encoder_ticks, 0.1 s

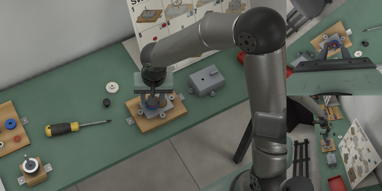R joints 7 26 25 123 -19 35 59, 444 107 86, 0 0 -100, 45 89 0, 42. Torso joints 505. Camera -165 480 1331, 44 -25 -86, -47 -88 1
2125,2341,2335,3444,1833,2447,2715,42,505

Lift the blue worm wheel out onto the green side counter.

2103,2376,2309,3448,1808,2410,2737,42,505
